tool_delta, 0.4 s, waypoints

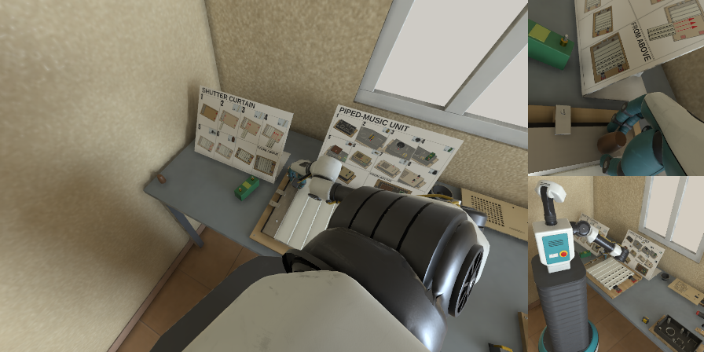R 129 713 483, 0 100 0, -48 0 88, 29, tips 15 24 124, 24 68 125, 6 68 125, -10 41 63, -22 41 56. Base. Head -42 54. Camera 1542, 0 81 58, 100 0 0

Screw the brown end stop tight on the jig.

R500501500500500448501t500500500i500501500m501500501r500500502l500500502 B500500500
